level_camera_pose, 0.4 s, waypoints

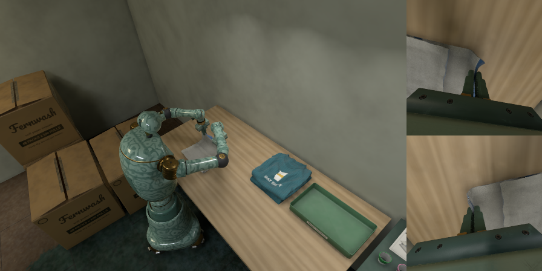R -52 1333 1316, 6 100 5, -78 8 -61, 4. L -182 1331 1491, 6 100 6, 79 -8 61, 5. Base. Camera 1428, -10 67 74, 99 14 0
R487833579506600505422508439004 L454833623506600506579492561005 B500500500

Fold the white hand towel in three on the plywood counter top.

R483830576508600506422510439004 L451830620507599507579490561005
